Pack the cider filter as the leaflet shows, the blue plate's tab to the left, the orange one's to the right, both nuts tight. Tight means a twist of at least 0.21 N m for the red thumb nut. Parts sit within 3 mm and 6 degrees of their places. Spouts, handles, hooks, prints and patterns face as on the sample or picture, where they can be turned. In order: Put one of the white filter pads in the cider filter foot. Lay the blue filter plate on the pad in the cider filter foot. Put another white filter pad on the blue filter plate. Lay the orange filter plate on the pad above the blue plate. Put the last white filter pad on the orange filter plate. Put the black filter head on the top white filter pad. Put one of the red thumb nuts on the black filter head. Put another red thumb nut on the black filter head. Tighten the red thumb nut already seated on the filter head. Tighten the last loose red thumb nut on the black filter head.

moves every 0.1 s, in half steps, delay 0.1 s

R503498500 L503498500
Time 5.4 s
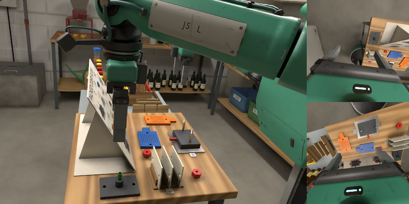C524 R532575475500600500514500401110e561532562 L488563352500600500485500599110e571520311

R503494500 L503494500
R503480500e497484498 L503480500e495484504
R503464500e497464498 L503462500e495466504
R503450500e497452498 L503448500e495456504
R503444500e498452496 L503444500e495454506
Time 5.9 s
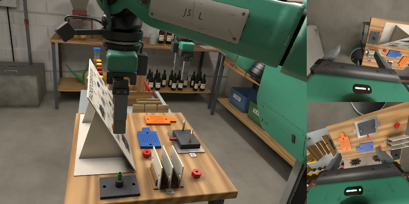C524 R532569475500600500514500401110e561529562 L488558352500600500485500599110e571516311

R503448500e498456496 L503448500e495456506
R503454500e497458498 L503454500e496460505
R501456498e497458498 L503456500e495460504
R501460498e497460498 L503462500e496462502
R503472500e496466499 L503474500e496468499
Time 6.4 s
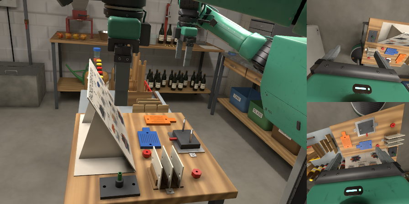C524 R532557475500600500514500401110e561517562 L488545352500600500485500599110e571504311

hold
hold
hold
L503496500
hold
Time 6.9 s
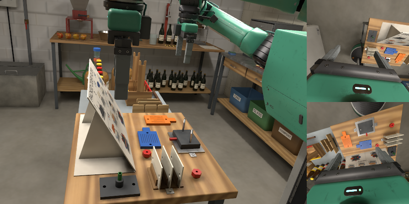C524 R532555475500600500514500401110e561512562 L488543352500600500485500599110e571500310

R504500498500504500490 L507500500503498500460
R506510495500512500500 L514512505505492496460
R510524487500526500500 L522530514512482491460
R514540481500548500500 L538554526521470485460
R519556474500566500500 L554576535531458481467
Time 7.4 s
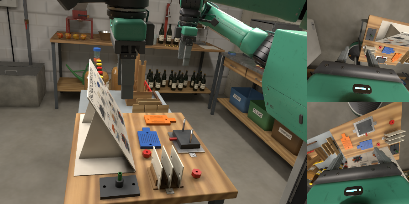C524 R533558473500600500500500400100e560513561 L491547354504600506476495597046e571502309

R524570468500582500500e480500480 L565592543538448476500e522560447
R526578465500590500500e476500475 L570600550543444472500e528566441
R527580463499594502500e470502470 L572602551544442471500e537572440
R526582465499594502500e465508467 L569602551544440471500e542578439
R526580465500592500500e461510461 L568602553544438471500e550582440
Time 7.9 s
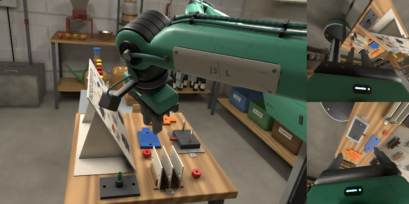C524 R539578465500600500431500428100e555513556 L508572366514588545431476569023e578517294

R524570471500584500500e464512461 L566600552544440471500e553582445
R519554477500564500500e471512469 L565600550546440472500e557582450
R514536485499544502500e481510479 L563600549546440472500e558584456
Re492506491 L561598548544440471500e556586464
R503502500500506500500 L557594544540444473500e557592470
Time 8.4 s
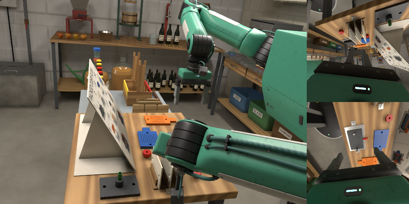C524 R544593458500600500402500478100e547516548 L525599379500561580402483513023e592537280

L548578536534452478500e553590479
L535560526526464485500e544580488
L519532514514480491500e525554496
L508512506505492496500
hold
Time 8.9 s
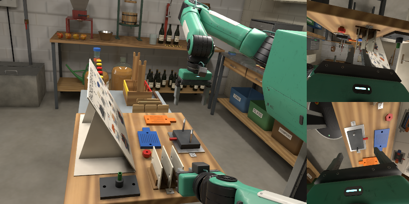C524 R544593458500600501402500479100e547516548 L534614386481543588402500479023e604557275

hold
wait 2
R504498501 L503498502
L503496502
R503498502
R503498502
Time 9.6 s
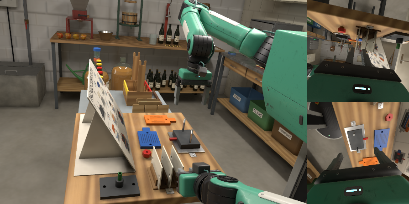C524 R544593458500600501402500479100e547516548 L534614386480542588402500478023e605558275

hold
hold
L501502508
L500506517
L499512532
L497516540
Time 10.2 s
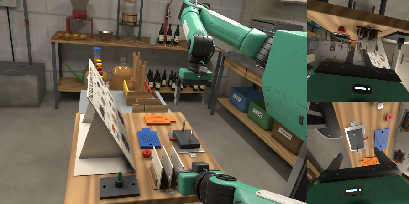C524 R544593458500600501402500479100e547516548 L534615388480542588402500478023e603558276

L496516542502500501500e474532518
L498512533e481530516
L500506520
hold
hold
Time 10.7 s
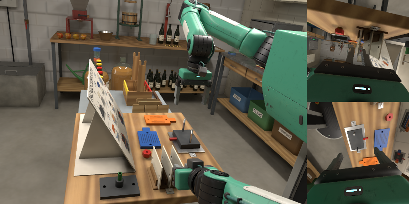C524 R544593458500600501402500479100e547516548 L533618396480542589402500479023e598563279

L502498501500500500478
hold
hold
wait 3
L503490500
L502478501
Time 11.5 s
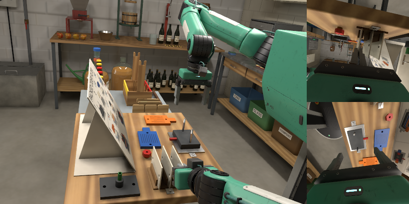C524 R544593458500600501402500479100e547516548 L533618396480542589402500479003e597563279

L504462505498500503500
L505452514497500510500
L513460537493500530500
L521474563487500548500
Re498502499 L524480575487500558500e408398547
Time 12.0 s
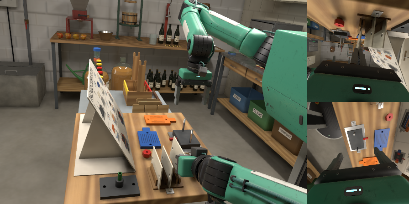C524 R544593458500600501402500479100e547516548 L534610399476542588403490479003e596557279

Re498502499 L524484572487500558500e390384571
L525488571486500559500e388402591
L528488576482500564500e397454598
L531484583483500567500e413510590
L534484585483500570500e423546587
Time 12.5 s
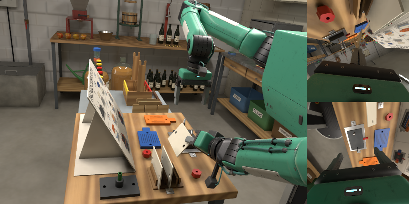C524 R544593458500600501402500479100e547516548 L541605419456533584423439483003e570533298

L532482584485500571500e432568584
L533480587485500571500e446590582
L532480584486500566500e461596573
L533480579487502565500e470588575
L528484563489502552500
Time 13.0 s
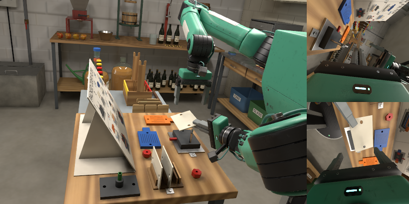C524 R544593458500600500402500479100e547516548 L549601441441512580473404494003e554551321

L519490539493500532500
L510494517496500515500
hold
L503498500500500503500
hold
